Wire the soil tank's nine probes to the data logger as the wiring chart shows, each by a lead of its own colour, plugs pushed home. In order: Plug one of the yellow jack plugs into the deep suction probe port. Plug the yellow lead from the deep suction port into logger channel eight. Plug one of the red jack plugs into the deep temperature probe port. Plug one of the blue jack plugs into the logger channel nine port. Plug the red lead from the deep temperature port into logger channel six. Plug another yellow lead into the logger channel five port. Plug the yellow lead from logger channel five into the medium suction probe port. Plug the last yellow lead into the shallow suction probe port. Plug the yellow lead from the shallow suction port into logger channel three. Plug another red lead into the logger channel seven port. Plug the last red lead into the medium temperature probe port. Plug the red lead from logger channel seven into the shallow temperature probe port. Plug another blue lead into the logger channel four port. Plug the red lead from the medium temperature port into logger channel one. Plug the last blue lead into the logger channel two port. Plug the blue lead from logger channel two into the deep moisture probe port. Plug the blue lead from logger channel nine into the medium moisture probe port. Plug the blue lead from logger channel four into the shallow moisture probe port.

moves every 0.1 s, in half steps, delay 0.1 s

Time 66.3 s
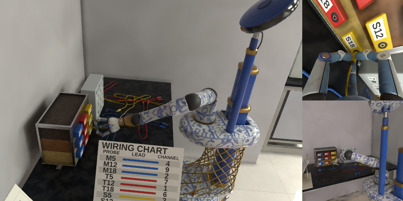C530 R436737563406534505488453588011t500490633i513508633m486508633e567675552

R492500500t500511491i481489485m518490485
R486502500t500512491i479488483m520489484
R482504500t500513490i478487482m521489482
R476506502t500514490i478487481m522489482
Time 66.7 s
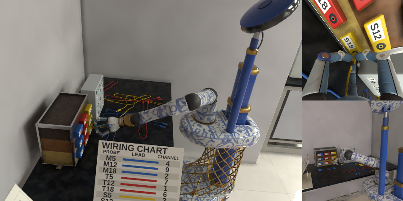C530 R435736563406534505488453588008t500491631i512507632m488506632e566675552

R472506502
R470504500
R470504500
R466504502
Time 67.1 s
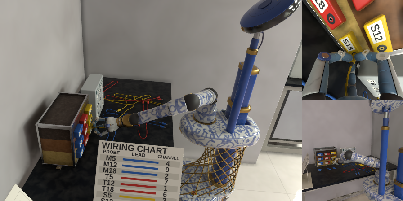C530 R433736563406534505488453588009t500491630i511507631m487505631e565677553

R468504502i480487485
R476506502i482488488m524490482
R486506502t500508494i487491494m518493488
R498506502t500497499i499498502m507500496
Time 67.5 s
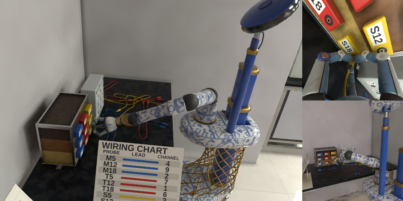C530 R432736563406534505488453588008t500491630i509507626m484502631e563677554

R504506502t500490502i508503506m498505501
R508506502t500489502i509505506m496507501
R506504500t500491502i509505505m495507501
Rt500497501i504502503m498505501
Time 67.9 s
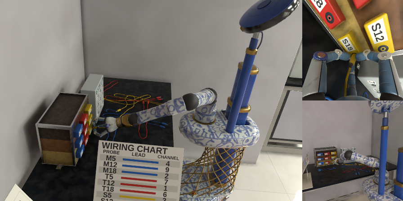C530 R432737564406534505488453588019t500482632i515509631m484506632e564676553

Ri501500500
Rt500501500m501501500
hold
Ri499500500
R510494500
